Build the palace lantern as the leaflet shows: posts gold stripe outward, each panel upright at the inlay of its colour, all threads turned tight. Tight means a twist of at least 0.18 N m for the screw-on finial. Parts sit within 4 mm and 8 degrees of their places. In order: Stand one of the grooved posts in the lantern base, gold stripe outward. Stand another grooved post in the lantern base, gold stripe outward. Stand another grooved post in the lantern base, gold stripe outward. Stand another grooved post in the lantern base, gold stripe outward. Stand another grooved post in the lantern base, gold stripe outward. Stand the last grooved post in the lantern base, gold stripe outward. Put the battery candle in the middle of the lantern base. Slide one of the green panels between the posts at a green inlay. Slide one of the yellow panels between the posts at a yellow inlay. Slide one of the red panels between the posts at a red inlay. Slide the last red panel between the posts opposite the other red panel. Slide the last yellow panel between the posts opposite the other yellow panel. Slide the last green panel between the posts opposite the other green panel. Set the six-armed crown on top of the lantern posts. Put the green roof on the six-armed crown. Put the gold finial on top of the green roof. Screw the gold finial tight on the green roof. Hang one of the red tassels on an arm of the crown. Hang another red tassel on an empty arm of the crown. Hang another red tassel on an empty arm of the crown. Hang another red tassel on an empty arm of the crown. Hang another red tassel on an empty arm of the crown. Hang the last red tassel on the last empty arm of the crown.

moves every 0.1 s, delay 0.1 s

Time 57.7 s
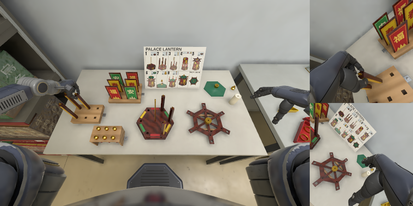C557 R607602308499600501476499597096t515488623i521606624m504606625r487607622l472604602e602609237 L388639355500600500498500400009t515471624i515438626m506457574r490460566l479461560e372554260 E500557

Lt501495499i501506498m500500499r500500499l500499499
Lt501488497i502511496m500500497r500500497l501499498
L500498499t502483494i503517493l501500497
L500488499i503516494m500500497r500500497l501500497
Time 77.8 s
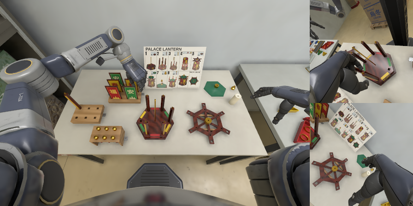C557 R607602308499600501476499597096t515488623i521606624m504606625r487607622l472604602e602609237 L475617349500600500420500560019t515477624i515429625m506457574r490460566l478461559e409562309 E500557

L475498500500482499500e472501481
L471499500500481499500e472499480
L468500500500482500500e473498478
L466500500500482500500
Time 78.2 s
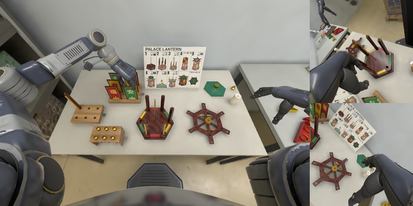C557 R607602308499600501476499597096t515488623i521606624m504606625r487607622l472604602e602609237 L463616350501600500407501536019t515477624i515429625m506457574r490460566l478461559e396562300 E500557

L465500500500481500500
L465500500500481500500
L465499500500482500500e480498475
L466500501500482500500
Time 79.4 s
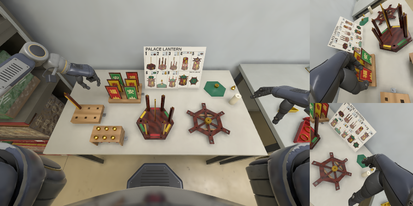C557 R607601308499600501476499597096t515488623i521606624m504606625r487607622l472604602e602609237 L417617353501600500412501452019t515477624i515429625m506457574r490460566l478461559e375562268 E500557

L466500501500481500500e495497484
L466500500500481501500e495493483
L466499500500482501500e496495484
L467499501500482500500e497496486
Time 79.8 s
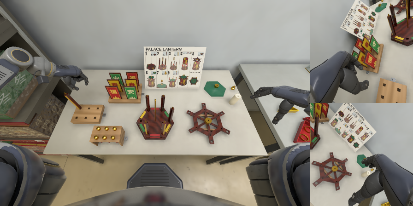C557 R607602308499600501476499597096t515488623i521606624m504606625r487607622l472604602e602609237 L402617354500600500429500429019t515477624i515429625m506457574r490460566l478461559e373560261 E500557

L467500501501482500500e497495488
L469501500500482501500
L474501500500481500500
L478501501500481500500
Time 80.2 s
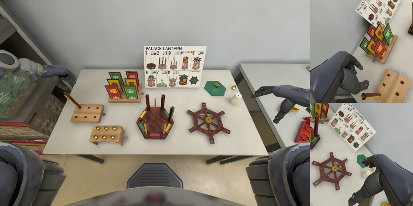C557 R607600308499600501476499597096t515488623i521606624m504606625r487607622l472604602e603608237 L387617355501600500456500410019t515477624i515429625m506457574r490460566l478461559e372557256 E500557

L481502500500482501500
L482504500501482501500
L477511500501482500500e499493497
Re497499500 L472518500500482500500e500498501
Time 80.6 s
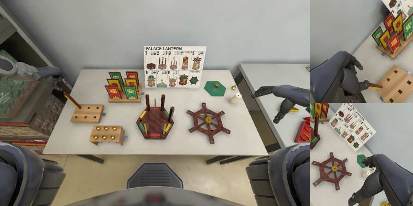C557 R607601308499600501476499597096t515488623i521606624m504606625r487607622l472604602e603609237 L379620355500600500479500402019t515477624i515429625m506457574r490460566l478461559e371554254 E500557

L478523500500484500500e500502504
Re501501501 L490526500500487500500e501505504
L497526499500493501500e501510504
L500526499e501512505
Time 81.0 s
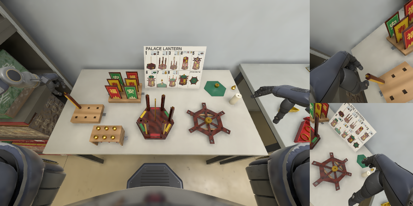C557 R607601308499600501476499597096t515488623i521606624m504606625r487607622l472604602e602609237 L373632356500600500498500400019t515477624i515429625m506457574r490460566l478461559e372558255 E500557

L500523499
L500515499
L500507499
L501502499
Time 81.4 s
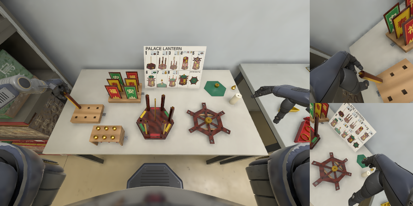C557 R607600308499600501476499597096t515488623i521606624m504606625r487607622l472604602e603608237 L373638356500600500498500400019t515477624i515429625m506457574r490460566l478461559e372561256 E500557

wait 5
L501499499
hold
hold
hold
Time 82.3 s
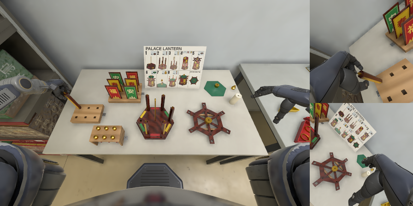C557 R607600308499600501476499597096t515488623i521606624m504606625r487607622l472604602e603609238 L373638356500600500498500400019t515477624i515429625m506457574r490460566l478461559e372561256 E500557

Lt500496500i500505500
hold
Lt500496500i500505500
Lt500496500i500505500
Li500505500
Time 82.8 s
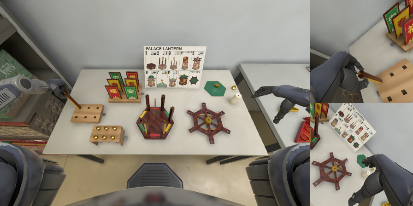C557 R607600308499600501476499597096t515488623i521606624m504606625r487607622l472604602e603609237 L373638356500600500498500400012t515473624i515435626m506456574r490460566l478461559e372561256 E500557

Lt500497500i501505500
Lt500496500i501506500
Lt500501500i500501500
Lt500494499i500507498m500500499r500500499
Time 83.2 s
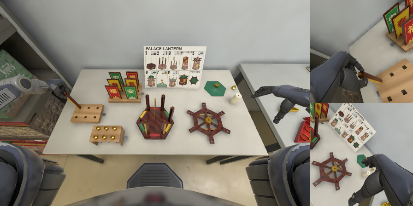C557 R607600308499600501476499597096t515488623i521606624m504606625r487607622l472604602e603609238 L373638356500600500498500400009t515471625i516439626m506456574r490460566l478461559e372561256 E500557

Lt501488496i502512495m500500497r500500497l501500498
Lt502482495i503516494
Lm500500497r500500497l501499497
L500492498t501483495i502516495m500500497r500500497
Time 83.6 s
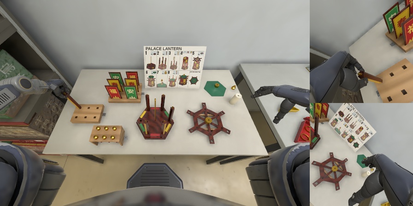C557 R607600308499600501476499597096t515488623i521606624m504606625r487607622l472604602e603609237 L373638356500600500498500400006t515470624i516440625m506456571r490460563l479460557e372561256 E500557

L500481498i502516494m500500497l500500498
L503470498500502500500m500500497r500500497l500500498
L507463497500506500500e498483495
L515464496500510500500t502483495m500500497r500499497l500499498e499486494
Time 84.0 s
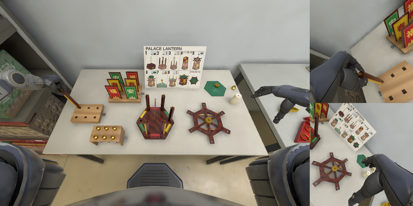C557 R607600308499600501476499597096t515488623i521606624m504606625r487607622l472604602e603608237 L375625355499600500491500400006t515470624i516440625m506456568r490460560l479460554e371555254 E500557

Re500499500 L527472493500513499500e499490494
L533482491500516499500m500500497r500499498l500499498e499496495
Re501500501 L533490491500517500500e500502498
L536494491500518500500m500499497r500499498l500499498e500504500
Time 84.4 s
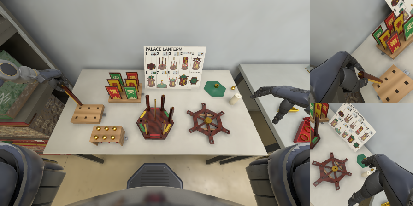C557 R607601308499600501476499597096t515488623i521606624m504606625r487607622l472604602e602609237 L387619352500600500471500404007t515470624i516440625m506456565r490459557l478459552e371553252 E500557

L542497489500519500500e500505500
L548497488500519500500e500503504
L551498487500518499500r499498499e500502507
L552497487500518499500e500502510
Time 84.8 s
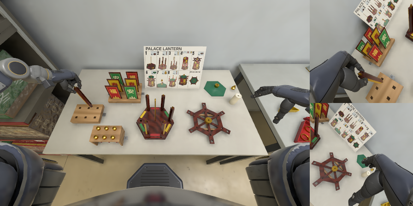C557 R607601308499600501476499597096t515488623i521606624m504606625r487607622l472604602e603609237 L408617347500600500445500417007t515470624i516440625m506455563r490458556l478458551e371554253 E500557

L552498487500518500500e502501514
L552498487500518500500e502501517
L552498487500519499500e503502520
L552498487500519499500e505502523
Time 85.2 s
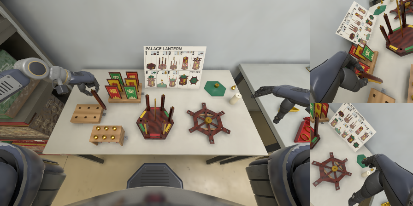C557 R607601308499600501476499597096t515488623i521606624m504606625r487607622l472604602e603609237 L431616341500600500424500436007t515470624i516440625m506455563r490457555l478458551e372554259 E500557

L552497487500518500500e506501526
L551497487500518500500e508501530
L551498486500518500500e511502532
L547499487500518499500e513503533
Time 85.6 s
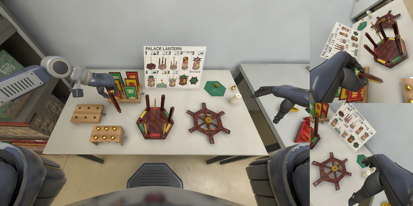C557 R607601308499600501476499597096t515488623i521606624m504606625r487607622l472604602e603609237 L453616335499600500409500460007t515470624i516440625m506455563r490457555l478458551e376554272 E500557

L541500489499518499500
L535503491500518500500
L532507492500517500500
L528515492500516499500e517514525
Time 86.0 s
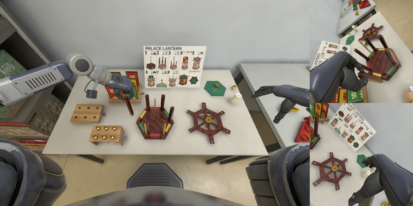C557 R607600308499600501476499597096t515488623i521606624m504606625r487607622l472604602e603608237 L470617331499600500401499486007t515470624i516440625m506455563r490457555l478458551e383557285 E500557

L524525493500514499500e516517521
L517527494500510500500
L507521497500505500500
L501511499
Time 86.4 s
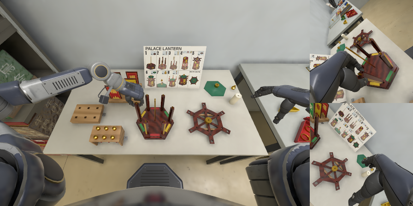C557 R607601308499600501476499597096t515488623i521606624m504606625r487607622l472604602e602608237 L478629329500600499400500502007t515470624i516440625m506455563r490457555l478458551e388565291 E500557

L499504499
L499500499501500500500
hold
L499499499
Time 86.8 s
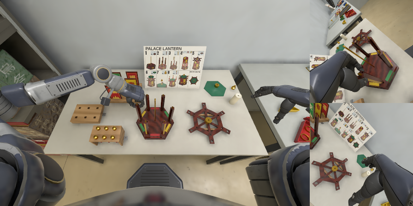C557 R607601308499600501476499597096t515488623i521606624m504606625r487607622l472604602e603609237 L478629329500600500400500502007t515470624i516440625m506455563r490457555l478458551e388565291 E500557

hold
Lt503482494
L498500498
hold
L499500499
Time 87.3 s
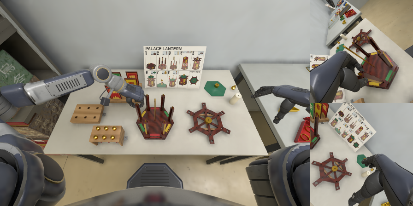C557 R607601308499600501476499597096t515488623i521606624m504606625r487607622l472604602e602608237 L477629329500600500400500502007t516469624i516440625m506455563r490457555l478458551e388565291 E500557

hold
hold
L500500500500501500500
L501501500
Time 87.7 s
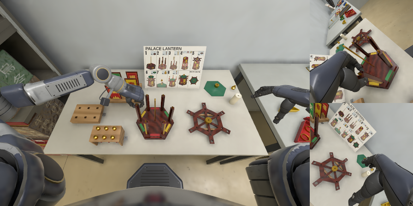C557 R607601308499600501476499597096t515488623i521606624m504606625r487607622l472604602e603608237 L477629329500600500400500502007t516469624i516440625m506455563r490457555l478458551e388566291 E500557

L500502500
L499502500
L499503499
L500504499
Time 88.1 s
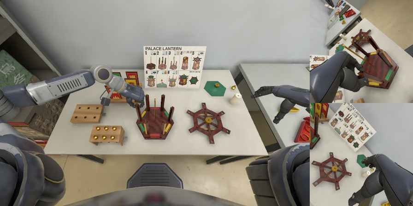C557 R607601308499600501476499597096t515488623i521606624m504606625r487607622l472604602e602608237 L478631330500600500400500503007t516469624i516440625m506455563r490457555l478458551e388567291 E500557

L500503499
hold
hold
hold
L499505498
